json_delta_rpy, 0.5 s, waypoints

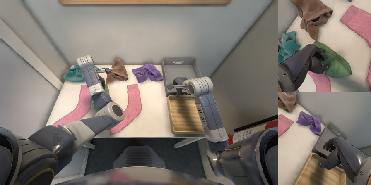R 466 -219 944, 0 0 -100, 100 1 0, 50, tips 15 14 125, 21 79 126, 4 79 125, -13 80 122, -27 82 110. L 499 252 872, -57 5 -82, -82 7 57, 18, tips 15 -30 124, 21 -63 125, 4 -64 125, -13 -64 122, -28 -66 109. Base. Head 0 58. Camera 102 -1 1509, 53 0 -85, 0 -100 0

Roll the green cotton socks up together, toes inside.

{"right": {"position": {"x": 0.1, "y": 0.1, "z": -0.1}, "grip": 0.52, "thumb": {"thumb_x": 0.1, "thumb_y": 0.1, "thumb_z": 0.0}, "index": {"index_x": 0.0, "index_y": 0.1, "index_z": 0.0}, "middle": {"middle_x": 0.1, "middle_y": 0.2, "middle_z": -0.1}, "ring": {"ring_x": 0.0, "ring_y": 0.1, "ring_z": 0.0}, "little": {"little_x": 0.1, "little_y": 0.2, "little_z": 0.0}}, "left": {"position": {"x": -58.7, "y": 5.2, "z": 4.1}, "rotation": {"roll": -4.0, "pitch": -31.2, "yaw": -6.0}, "grip": 0.52, "thumb": {"thumb_x": 0.0, "thumb_y": 16.0, "thumb_z": 0.0}, "index": {"index_x": 0.0, "index_y": -16.0, "index_z": 0.0}, "middle": {"middle_x": 0.0, "middle_y": -15.4, "middle_z": 0.0}, "ring": {"ring_x": 0.0, "ring_y": -15.9, "ring_z": 0.0}, "little": {"little_x": 0.4, "little_y": -15.2, "little_z": 0.2}}, "base": {"forward": -0.1, "left": 0.0, "turn_left": 0.0}}
